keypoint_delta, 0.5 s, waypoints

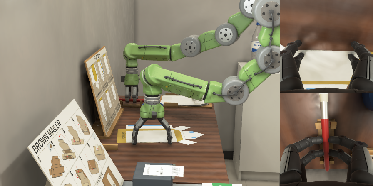R -40 596 2247, 0 100 0, -10 0 -100, 9, tips 18 -13 130, 18 11 130, -18 12 130, -18 -13 130. L 47 603 1706, 0 100 1, -100 0 -3, 120, tips 19 68 147, 18 -68 147, -18 -68 146, -18 68 147. Base. Camera 617, 0 24 97, 100 0 0

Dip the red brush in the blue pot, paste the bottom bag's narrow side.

R505469498500500494501501511t500509495i500485491m500484491r500517490 L500503500497501498506500499t500500500i500500500m500505501r500498501 B500500500
